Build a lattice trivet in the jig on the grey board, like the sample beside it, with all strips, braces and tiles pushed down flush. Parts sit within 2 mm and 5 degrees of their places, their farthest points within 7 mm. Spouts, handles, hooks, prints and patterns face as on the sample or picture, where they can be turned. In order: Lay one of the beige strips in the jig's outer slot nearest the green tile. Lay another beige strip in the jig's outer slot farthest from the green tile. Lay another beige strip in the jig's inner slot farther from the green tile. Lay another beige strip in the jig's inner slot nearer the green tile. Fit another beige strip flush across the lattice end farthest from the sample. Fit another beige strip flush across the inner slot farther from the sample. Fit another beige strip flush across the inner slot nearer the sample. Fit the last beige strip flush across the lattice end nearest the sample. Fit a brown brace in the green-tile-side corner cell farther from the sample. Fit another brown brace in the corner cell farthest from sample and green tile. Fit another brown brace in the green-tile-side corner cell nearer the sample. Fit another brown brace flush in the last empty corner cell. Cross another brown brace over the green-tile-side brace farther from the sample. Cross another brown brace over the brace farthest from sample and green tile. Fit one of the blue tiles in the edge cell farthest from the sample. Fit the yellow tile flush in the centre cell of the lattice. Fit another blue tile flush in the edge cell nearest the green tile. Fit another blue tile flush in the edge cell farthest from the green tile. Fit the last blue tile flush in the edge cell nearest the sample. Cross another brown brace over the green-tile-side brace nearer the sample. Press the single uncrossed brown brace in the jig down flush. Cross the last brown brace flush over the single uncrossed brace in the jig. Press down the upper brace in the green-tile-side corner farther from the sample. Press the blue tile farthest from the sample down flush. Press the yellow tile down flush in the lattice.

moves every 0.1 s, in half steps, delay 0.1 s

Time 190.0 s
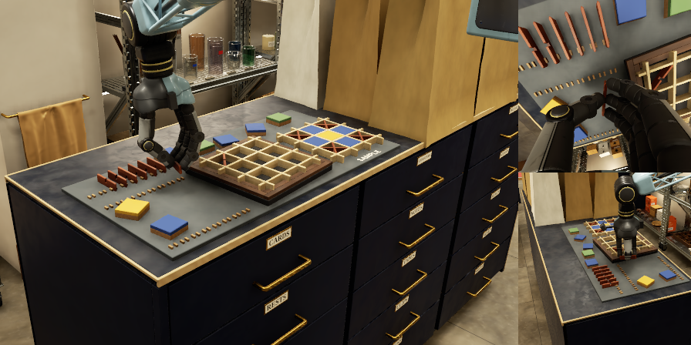C526 R463624528513599500589489544000t500488675i530511678m500510678r470510678e508511436

R632500513495532494500e501488493
R628500513493530495500e497488504
R619502514494528496500e496488509
R600504512496522497500e496496511
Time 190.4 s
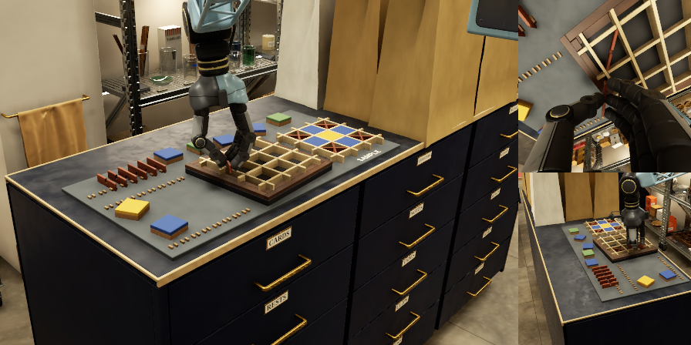C526 R493624530514599492597488523000t500488675i530511678m500510678r470510678e508506434

R571508507496516497500
R545512504498510496500
R520510503
hold
